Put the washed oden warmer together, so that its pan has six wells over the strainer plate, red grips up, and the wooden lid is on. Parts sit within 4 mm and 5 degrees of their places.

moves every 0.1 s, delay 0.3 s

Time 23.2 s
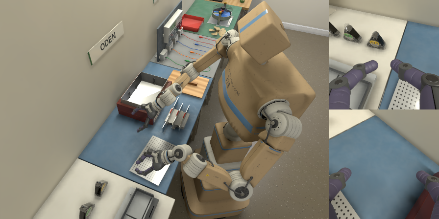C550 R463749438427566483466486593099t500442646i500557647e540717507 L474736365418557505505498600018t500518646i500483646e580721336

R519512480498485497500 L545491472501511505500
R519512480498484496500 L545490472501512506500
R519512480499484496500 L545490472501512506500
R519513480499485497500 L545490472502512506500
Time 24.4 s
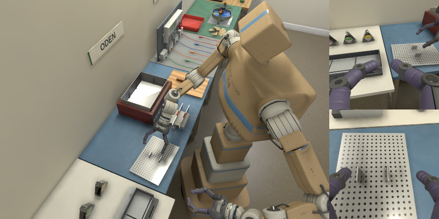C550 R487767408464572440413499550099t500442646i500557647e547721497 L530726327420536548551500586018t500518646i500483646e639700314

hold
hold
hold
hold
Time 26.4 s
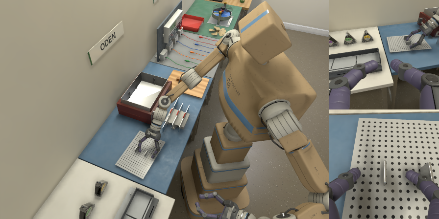C550 R476782409467572439412500547065t500458646i500539647e539708484 L536724323420534550553500585018t500518646i500483646e643698314

Rt500503500i500498500
hold
Rt500496501i500506501
R502497502
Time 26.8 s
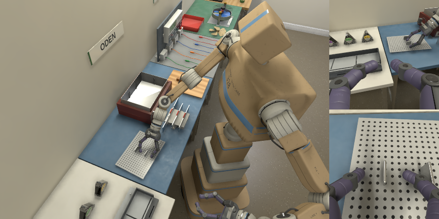C550 R476782409467572439412500547052t500465646i500534646e539708484 L537724323420534550553500585018t500518646i500483646e643698314

hold
R502497502
hold
hold
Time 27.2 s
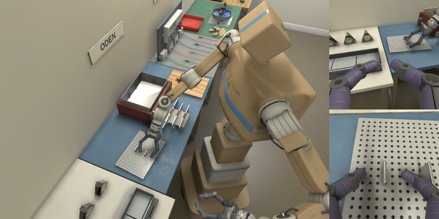C550 R476782409467572439412500547053t500465646i500534647e539709485 L536724323420534550553500585018t500518646i500483646e643698314

hold
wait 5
R503488504t500490500i500511500
R504478510t500478500i500523500
R507473522500499500500t500479500
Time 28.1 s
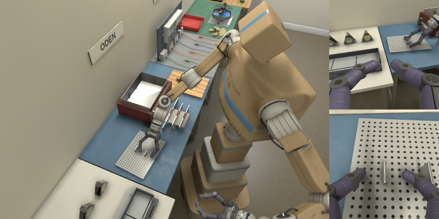C550 R476782409467572439412500547054t500465646i500535647e539709485 L536724323420534550553500585018t500518646i500483646e643698314

R510474531
R510479530500499500500e503510534
R507486523
R504493512i500501500
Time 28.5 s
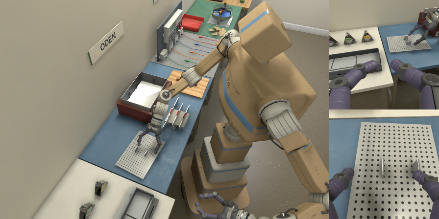C550 R478773415467572439412500547094t500444647i500555647e541715495 L536724323420534550553500585018t500518646i500483646e643698314

hold
R501498501
R501498501
B501501500
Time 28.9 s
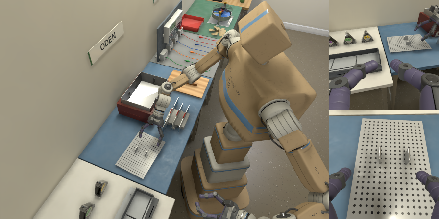C550 R480769423468572439411500546099t500442646i500558647e542719506 L536724323420534550553500585018t500518646i500483646e643698314

B507505500
B516511499
B524516498
B526518497
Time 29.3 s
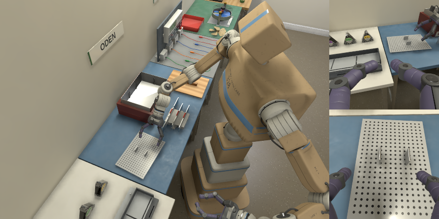C550 R480769423468572439411500546099t500442646i500558647e542718506 L536724323420534550553500585018t500518646i500483646e642698314

B521515498
B511508499
L506496505
hold
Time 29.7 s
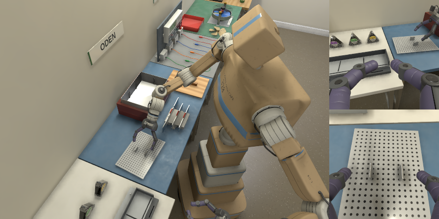C550 R470769415468572439412500547099t500442646i500558647e534718499 L526725315421534551554500584018t500518646i500483646e634698307

hold
hold
hold
hold
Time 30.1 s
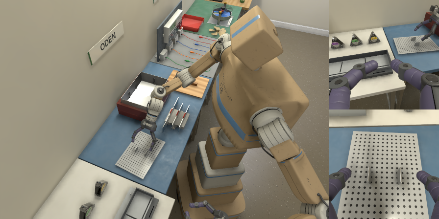C550 R470768415467572439412500547099t500442646i500558647e533719498 L526724315421534551554501584018t500518646i500483646e632698305

hold
hold
hold
R499508498t500505500i500496500
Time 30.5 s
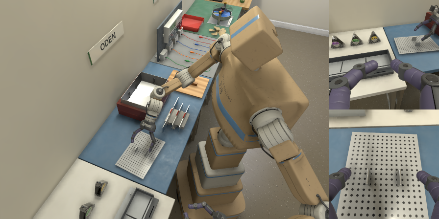C550 R470769414468572439412500547099t500442646i500558647e532718497 L525725314421534551554500584018t500518646i500483646e631698305

R497518495
R498521496i500495500
R499519499t500502500i500495500
R501515501i500495500
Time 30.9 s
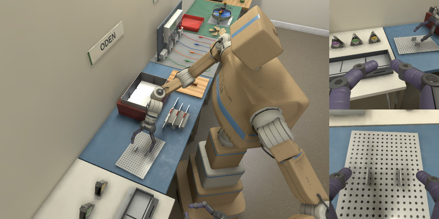C550 R469773413468572439411500547093t500445646i500555647e532718495 L525725314421534551554500584018t500518646i500483646e631698304

R501510502t500507500i500490500
R501507501t500510500i500488500
R501505501t500509500i500488500
Rt500507500i500495500
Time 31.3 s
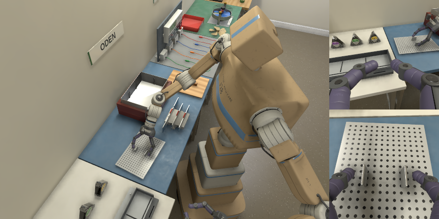C550 R469780412468572439412500547087t500447646i500550647e533718492 L525724314421534551554500584018t500518646i500483646e631698305

Rt500505500i500500499
Rt500505500i500501500
Ri500492499
Rt500515497i500472495
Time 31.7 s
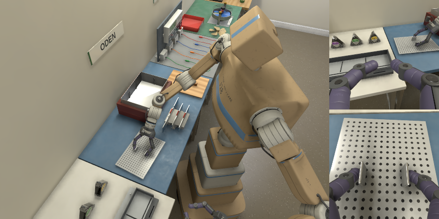C550 R468782412468572439412500547066t500458646i500541647e533718491 L525725314421534551554500584018t500518646i500483646e631698305

Rt500527493i500456486
Rt500532491i500453483
Rt500534489i500452481
R501491501t500533490i500453482
R501478501t500531491i500454484
R501462503499499500500t500530492i500455485
R501451508t500529492i500456485
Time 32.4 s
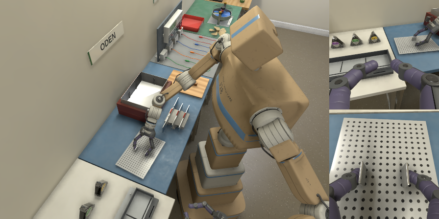C550 R469782412468572439412500547061t500461646i500538646e533718491 L525724314421534551554500584018t500518646i500483646e631698305

R501447514i500457485e490491515
R501447520500499500500e487488516
R501451527500498500500
R500455534
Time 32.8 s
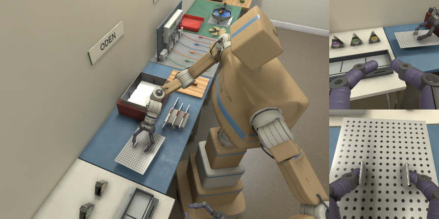C550 R469768413468572438411500546061t500461646i500539646e532718496 L525724314421534551554500584018t500518646i500483646e631698305

R500461542500498500500
R501468547e490482537
R501475550499498500500e492477548
R501481554e497474553
